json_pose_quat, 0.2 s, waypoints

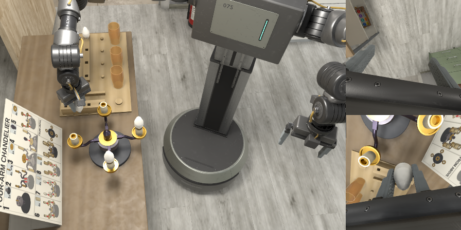R 508 -494 219, 0 0 -100, 88 -47 0, 34. L 506 291 444, 0 0 -100, 0 100 0, 110. Base. Camera 1109 33 1369, -52 -13 -85, -34 94 6
{"right": {"position": [0.508, -0.494, 0.219], "rotation": [0.000, 0.858, 0.513, -0.001], "gripper": 0.034}, "left": {"position": [0.506, 0.291, 0.444], "rotation": [0.000, 0.000, 1.000, 0.000], "gripper": 0.110}, "base": [0.000, 0.000, 0.000]}

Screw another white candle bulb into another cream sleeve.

{"right": {"position": [0.555, -0.481, 0.232], "rotation": [0.004, 0.813, 0.582, 0.000], "gripper": 0.028}}
